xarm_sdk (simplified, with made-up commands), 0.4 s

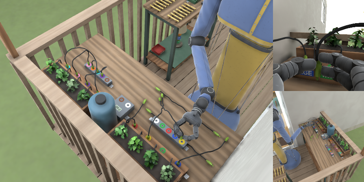R 796 112 948, 98 19 -1, 19 -98 -3, 5, tips 0 -16 158, 15 8 161, -15 15 161. Base. Camera 1377 341 2195, -41 -41 -81, -70 71 0
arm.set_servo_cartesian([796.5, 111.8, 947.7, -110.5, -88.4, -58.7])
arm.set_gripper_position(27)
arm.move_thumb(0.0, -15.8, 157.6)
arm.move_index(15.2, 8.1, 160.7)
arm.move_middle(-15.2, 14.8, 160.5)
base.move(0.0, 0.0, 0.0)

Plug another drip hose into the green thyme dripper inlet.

arm.set_servo_cartesian([885.8, 72.5, 942.2, -119.2, -88.6, -48.8])
arm.set_gripper_position(0)
arm.move_thumb(0.0, 4.0, 145.8)
arm.move_index(15.2, -10.4, 149.4)
arm.move_middle(-15.2, -3.2, 150.1)
base.move(0.0, -0.1, 0.0)
